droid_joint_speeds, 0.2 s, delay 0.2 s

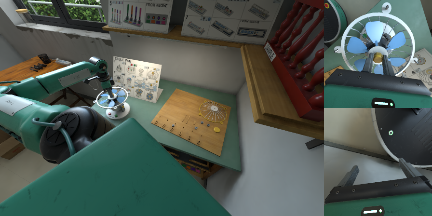R joints -51 10 -5 78 8 -26 44, -82 -305 435, 0 1 -100, 64 77 1, 110. L joints 104 118 -109 105 -98 86 148, 262 706 957, 0 0 -100, 35 94 0, 25. Torso joints 685. Base. Head 46 49. Camera 104 58 1474, 46 47 -75, 72 -70 0

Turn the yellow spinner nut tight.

[-0.01, 0.00, 0.00, 0.01, 0.00, 0.00, 0.00, 0.00, -0.09, -0.02, 0.05, -0.01, 0.05, -0.05, -2.12, 1.00, -0.002, 0.000, 0.000, 0.00, 0.00, 0.00]
